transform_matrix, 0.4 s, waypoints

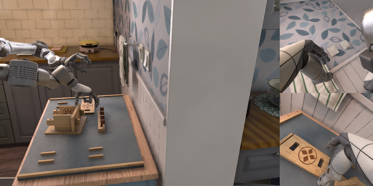R 641 111 883, -1 10 -99, 99 11 0, 95, tips 10 -4 133, 26 106 135, 7 106 135, -11 44 71. L 642 198 1079, 81 -36 -47, -43 19 -88, 34, tips 14 -26 134, 25 -76 135, 7 -75 135, -11 -44 71. Base. Camera 893 -1191 1467, 4 93 -37, 100 -4 0
right matrix: -0.109 0.994 -0.010 0.641 0.989 0.109 0.102 0.111 0.102 0.001 -0.995 0.883; gripper: 0.095; thumb: 0.010 -0.004 0.133; index: 0.026 0.106 0.135; middle: 0.007 0.106 0.135; ring: -0.011 0.044 0.071
left matrix: -0.405 -0.428 0.808 0.642 -0.915 0.188 -0.358 0.198 0.002 -0.884 -0.467 1.079; gripper: 0.034; thumb: 0.014 -0.026 0.134; index: 0.025 -0.076 0.135; middle: 0.007 -0.075 0.135; ring: -0.011 -0.044 0.071
base: 0.000 0.000 0.000

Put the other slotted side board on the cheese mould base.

right matrix: -0.109 0.994 -0.010 0.641 0.989 0.109 0.104 0.111 0.104 0.001 -0.995 0.858; gripper: 0.081; thumb: 0.011 0.004 0.134; index: 0.026 0.100 0.135; middle: 0.007 0.100 0.135
left matrix: -0.405 -0.428 0.808 0.642 -0.914 0.188 -0.358 0.199 0.002 -0.884 -0.467 1.079; gripper: 0.033
